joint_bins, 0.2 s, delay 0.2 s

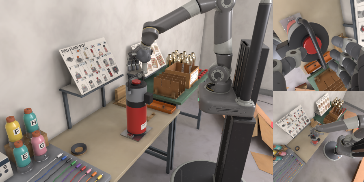R joints 16 0 31 117 -40 58 59, 546 40 456, 33 -23 -91, 63 -67 40, 49, tips 0 -38 176, 30 35 178, 0 35 178, -30 35 178. Torso joints 781. Base. Camera 287 1308 930, 18 -89 -42, -98 -20 -1

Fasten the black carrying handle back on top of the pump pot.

145 139 143 114 127 151 154 83 128 128 128 128 128 128 128 128 128 128 128 128 129 128 128 128
